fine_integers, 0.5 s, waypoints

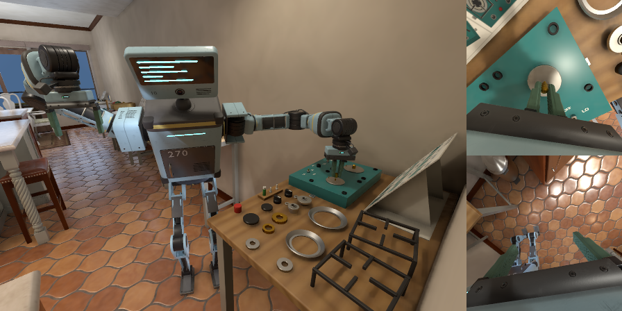R 374 -325 1196, 0 0 -100, 0 -100 0, 110. L 398 626 938, 1 0 -100, -38 -93 0, 14. Base. Camera 1112 23 1343, -92 19 -35, 21 98 -2
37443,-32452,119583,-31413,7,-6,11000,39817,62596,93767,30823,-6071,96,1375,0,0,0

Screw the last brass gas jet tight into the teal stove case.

37444,-32452,119582,-31415,7,-5,11000,39799,62544,93340,30731,-6070,94,0,3,11,0
